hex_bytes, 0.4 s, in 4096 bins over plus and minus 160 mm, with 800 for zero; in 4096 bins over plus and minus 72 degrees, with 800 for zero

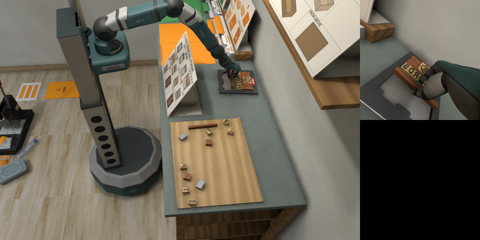R 315 1123 1260, -2 100 8, 100 2 -1, 0, tips 16 36 125, 16 59 126, 7 45 63. Base. Camera 1172, 0 77 63, 100 0 0

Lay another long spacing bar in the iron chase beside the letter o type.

7B68018847F07FA7FCFFF800800800800800800800800800800800800
